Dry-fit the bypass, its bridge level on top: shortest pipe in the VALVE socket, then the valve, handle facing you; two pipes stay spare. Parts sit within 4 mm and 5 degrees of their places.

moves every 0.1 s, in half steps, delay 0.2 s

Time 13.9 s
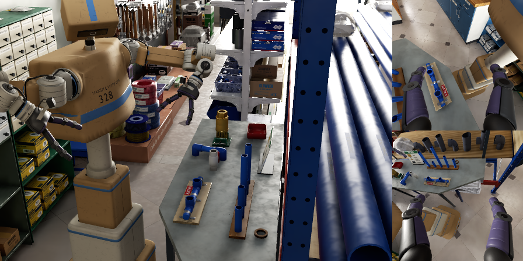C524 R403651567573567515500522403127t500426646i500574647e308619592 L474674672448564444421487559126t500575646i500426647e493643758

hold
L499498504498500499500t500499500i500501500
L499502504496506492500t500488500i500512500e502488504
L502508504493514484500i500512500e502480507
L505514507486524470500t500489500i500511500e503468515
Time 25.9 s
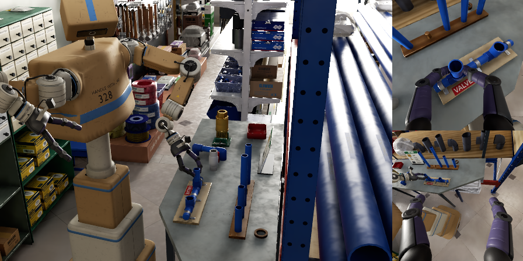C524 R403651566573567515500523403127t500426646i500574647e308618591 L495735667554571454434501425019t500515645i500480646e491647733

L496518505
L496516505t500466479i500550466
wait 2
L496508505t500481491i500529487
L496502505t500501500i500501500
L497498503t500502500i500499500
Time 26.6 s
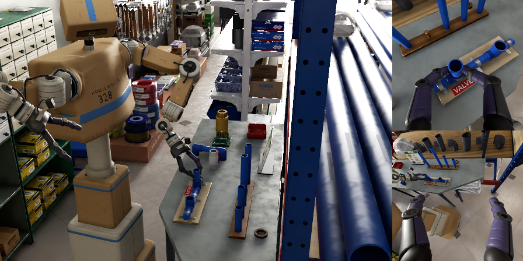C524 R403651566573567515500523403127t500426646i500574647e308619591 L495737667554571454434501424019t500515644i500480646e490647732

L497496503t500504500i500497500
Lt500512500i500491500
L497494503t500521501i500482500
L499480504t500517501i500485500
L501462506499498502500i500492500
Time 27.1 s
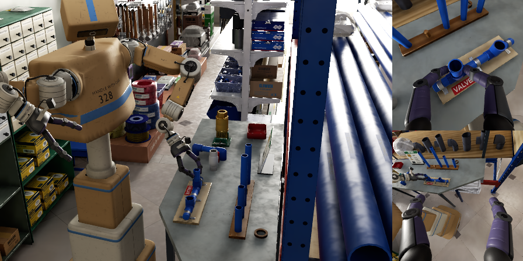C524 R403651566573567515500523403127t500426646i500574647e308619591 L495736667553572454434501425029t500521645i500475646e491647733

L506440518494496508500i500499500
L512430533486492517500
L521448556478486533500e516460619
L527472571471480548500e500482658
L530484577473476555500e485490651
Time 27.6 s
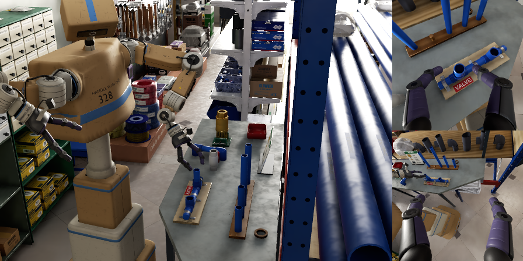C524 R403651566573567515500523403127t500426646i500574647e308619592 L496726670550572453437494423059t500538646i500462646e493641742

L530486571480474559500e479478610
L529488565486472561500
L529490563490470559500
L526494563493470559500
L529496563496470561500
